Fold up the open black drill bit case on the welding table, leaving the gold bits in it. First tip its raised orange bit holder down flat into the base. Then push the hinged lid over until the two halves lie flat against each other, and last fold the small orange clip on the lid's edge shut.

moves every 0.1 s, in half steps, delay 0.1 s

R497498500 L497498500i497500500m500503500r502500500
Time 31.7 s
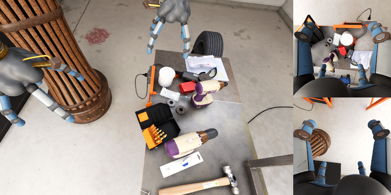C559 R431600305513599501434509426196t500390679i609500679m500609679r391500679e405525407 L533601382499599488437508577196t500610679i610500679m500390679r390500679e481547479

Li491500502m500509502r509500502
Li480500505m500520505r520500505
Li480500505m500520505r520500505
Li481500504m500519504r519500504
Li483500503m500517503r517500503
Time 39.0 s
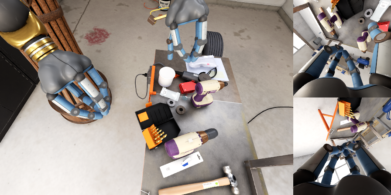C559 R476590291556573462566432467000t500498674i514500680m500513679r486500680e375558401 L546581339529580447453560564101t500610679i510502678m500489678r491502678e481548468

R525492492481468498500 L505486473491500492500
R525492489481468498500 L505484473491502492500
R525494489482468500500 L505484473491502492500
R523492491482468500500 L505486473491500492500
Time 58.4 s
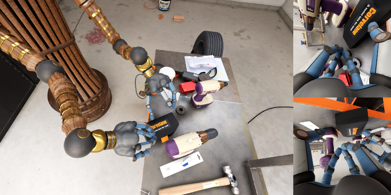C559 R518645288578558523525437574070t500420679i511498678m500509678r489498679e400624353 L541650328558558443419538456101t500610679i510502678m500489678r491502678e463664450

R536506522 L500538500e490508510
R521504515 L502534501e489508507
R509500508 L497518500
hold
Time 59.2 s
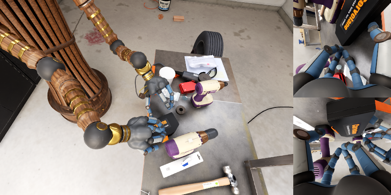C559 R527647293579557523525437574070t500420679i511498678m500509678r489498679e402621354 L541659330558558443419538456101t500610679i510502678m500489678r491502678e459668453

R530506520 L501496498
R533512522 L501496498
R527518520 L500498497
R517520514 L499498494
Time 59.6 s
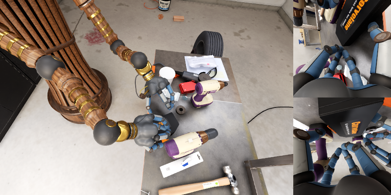C559 R534650297579558523525437573070t500420679i511498678m500509678r489498679e404617353 L542659330558558443419538456101t500610679i510502678m500489678r491502678e460667452

R507526514 L499496494
R501526511 L500496497
R497520513 L501498496
R493508515e502504510 L501498493
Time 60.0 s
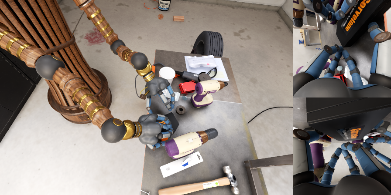C559 R537656299579558523525437574070t500420679i511498678m500509678r489498679e404617353 L542659329558558443419538456101t500610679i510502678m500489678r491502678e460667452

R490504515 L505496488
R490502515t500502500 L508496484
R492504516t500505500 L508498481
R493504515t500510500 L508498481
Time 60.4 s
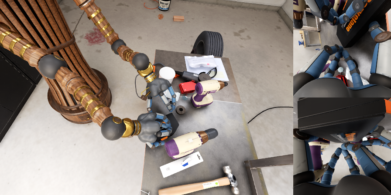C559 R536657301579557522524438575074t500416679i511498678m500509678r489498679e404620357 L543659327557559443418539458104t500613678i510502678m500489678r491502678e462665450

R494504516t500516499
Rt500522499
Rt500526498
Rt500528498
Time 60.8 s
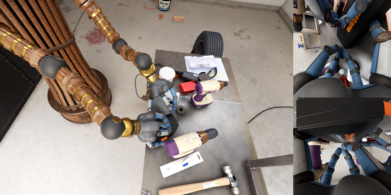C559 R536657301579557522523439576074t500417678i511498678m500509678r489498679e403621357 L544659325555560441416539461105t500614677i510502678m500489678r491502678e464664450

R494500516t500527498
R497500510t500522499 L504498493
R500498497t500515500 L500498497
R497492487t500505501 L495496506
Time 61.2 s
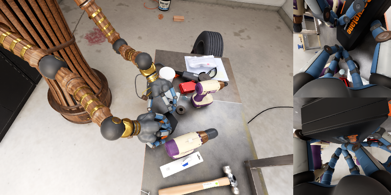C559 R536657301579557522523439576061t500430679i511498678m500509678r489498679e403620357 L544659326554560441416538463107t500616676i510502678m500489678r491502678e464664450

R489482485t500491501 L490494518
R476468482503506503500t500477499 L484480531
R463456479502506501500t500475498 L475456546e487512515
R453452479502506501500t500492499 L467438556498496499500e496506517
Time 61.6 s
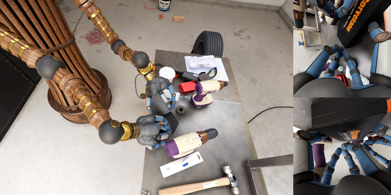C559 R534654297579558522525438574066t500424680i511498678m500509678r489498679e403619355 L542657329557558442418538457102t500610679i510502678m500489678r491502678e461667452

R447452477501506498500t500504500 L464428553e504500514
R441450474501508498500t500508501 L466422547503502497500
R429448470500510500500t500505500 L468420541509506492500
R428448471500510500500e494518511 L472424534510510490500
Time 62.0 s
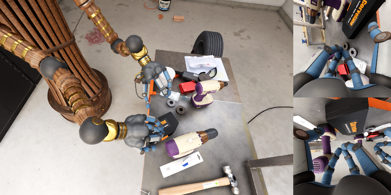C559 R523643292580557518529437572073t500418679i511498678m500510678r489498679e402625359 L535642341559557442419540457101t500610679i510502678m500489678r491502678e460667455

R435456478502510501500e495512509 L477434522510510490500
R455470486502508501500e496506502 L483452514508506494500
R478486492e498500496 L491476505504504498500
Re501496493 L496494502503502500500
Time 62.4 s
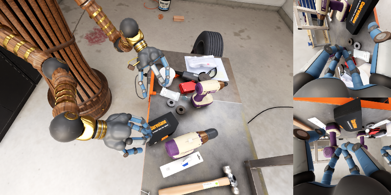C559 R510634287581558511535437570070t500420679i511498678m500510678r489498679e400629362 L530628347559557443420548465101t500610679i510502678m500489678r491502678e466663455

hold
hold
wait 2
R497496500
hold
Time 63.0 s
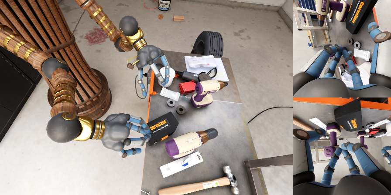C559 R509634286581558511535437569070t500420679i511498678m500510678r489498679e400629361 L530628347558558443419548466101t500610679i510502678m500489678r491502678e467663455

hold
R496498499
hold
R496496499t500519501i508502500m500510501r492502500 L497496500t500487503i510498501m500491500r490498501
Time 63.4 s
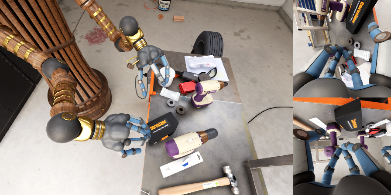C559 R509634286581558511535437569070t500420679i511498678m500510678r489498679e400629361 L530628347558558443419548466101t500610679i510502678m500489678r491502678e467663455

R487486497501504498500t500527500i537502501m500538501r464502500 L495482509503502497500t500459503i547498502m500454501r452498502
R474474491503510500500t500517499i543501501m500543501r456502501 L493462518505506494500t500463500i557498502m500445501r443498502
R459462484506516499500t500500499i544500500m500543500r457500500 L490442528509508492500t500481498i545499501m500455501r455499501
R450452479508518499500t500487500i534500500m500534500r467500500 L488428537512510489500t500503497i535500498m500465499r465500498e549460507
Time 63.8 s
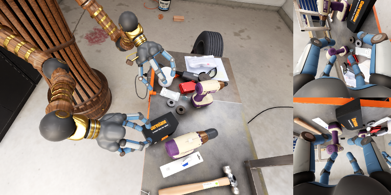C559 R506630284581558508539436566082t500442679i544500679m500543679r456500679e400630362 L529623350559557443420552470106t500573681i553500681m500448680r447500681e469661455

R454456480507516501500t500484500i527500499m500527499r474500499 L488434534510510490500t500512498i526500498m500474498r474500498e546462510
R466464485504512501500t500483500i522500500m500523500r478500500 L492452525508508494500t500515499i524500499m500476499r476500499e535470505
R481480492504506501500t500482500i520500500m500520500r480500500 L495474512504504495500t500517499i521500499m500479499r479500499
R494492498503502500500t500482500i519500500m500519500r481500500 L497490503501502498500t500515500i519500500m500481500r481500500
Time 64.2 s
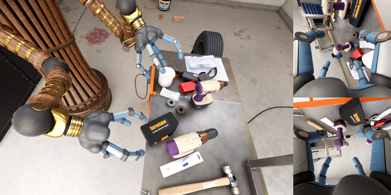C559 R497622280582557501546433558135t500422679i577500679m500577679r423500679e400630363 L528610356559557443422559479152t500586679i585500679m500415679r415500679e478654457

Rt500482500i518500500m500518500r481500500 Lt500517500i518500500m500482500r482500500
Rt500485500i518500499m500518499r482500499 Lt500515501i515500500m500485500r485500500
Rt500483500i518500500m500518500r482500500 Lt500510500
Li504500500m500496500r496500500
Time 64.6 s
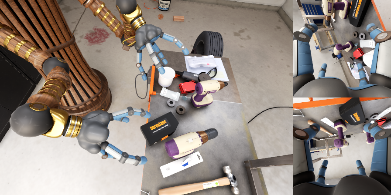C559 R497622280582557501546433558180t500400679i600500679m500600679r400500679e400629363 L528610356558557443422559479196t500608679i608500679m500392679r392500679e479653457

Rr493500500
Rt500498500i501500500
hold
hold
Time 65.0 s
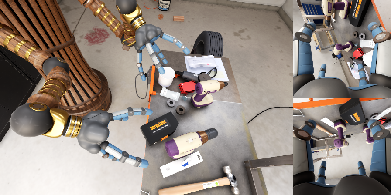C559 R497622280582557501546433558196t500390679i609500679m500610679r390500679e400629363 L528610356558557443422559479196t500610679i610500679m500390679r390500679e479653457

hold
hold
hold
hold
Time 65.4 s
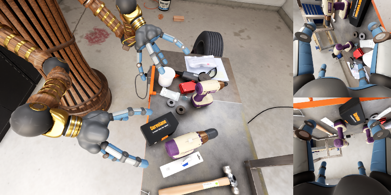C559 R497622280582557501546433558196t500390679i609500679m500610679r390500679e400629363 L528610356558557443422559479196t500610679i610500679m500390679r390500679e479653457

hold
hold
hold
hold
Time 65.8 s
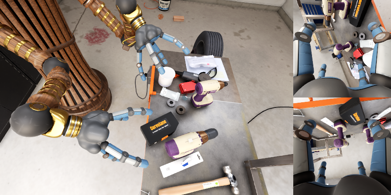C559 R497622280582557501546433558196t500390679i609500679m500610679r390500679e400629363 L528610356558557443422559479196t500610679i610500679m500390679r390500679e479653457

done
